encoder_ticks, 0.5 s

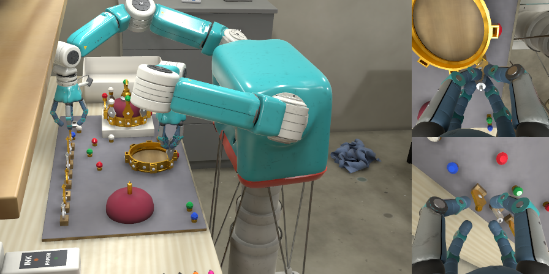R joints 111 40 -111 70 -57 71 132, 574 -169 103, -1 1 -100, 2 100 1, 39, tips 0 -26 123, 26 0 123, 0 26 123, -26 0 123. L joints 109 24 -83 116 -80 76 -25, 288 -15 95, 0 1 -100, -72 -69 -1, 17, tips 0 16 123, 6 0 124, 0 -15 123, -7 0 123. Torso joints 319. Base. Camera 485 1356 819, -19 -87 -45, -98 19 5
3314,2499,788,2839,1399,2852,3552,39,0,-26,123,26,0,123,0,26,123,-26,0,123,3286,2326,1100,3364,1139,2913,1767,17,0,16,123,6,0,124,0,-15,123,-7,0,123,319,0,0,2048

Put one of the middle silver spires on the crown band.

3313,2499,788,2839,1399,2852,3552,39,0,-26,123,27,0,123,0,27,123,-27,0,123,3274,2319,1086,3364,1120,2904,1772,2,0,9,120,-8,0,116,1,-4,118,4,0,116,319,0,0,2048
